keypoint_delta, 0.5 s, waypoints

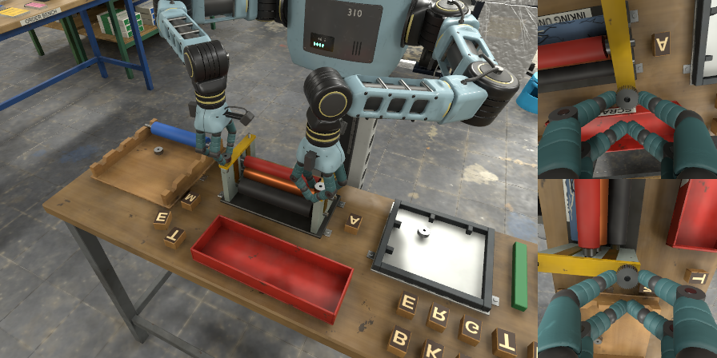R -121 506 642, 0 100 0, -35 0 -94, 19, tips 19 -18 131, 19 18 131, -19 5 127, -19 -6 127. L 91 507 516, 0 100 0, 82 0 -58, 19, tips 19 17 131, 19 -18 131, -19 -6 127, -19 5 127. Base. Camera 1469, -1 67 74, 100 1 0

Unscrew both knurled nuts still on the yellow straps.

R498500494488499488514499512t500513496i501481492m500494497r500506498 L506500497490499517507499485t500484494i500523489m500511494r500489494 B500500500
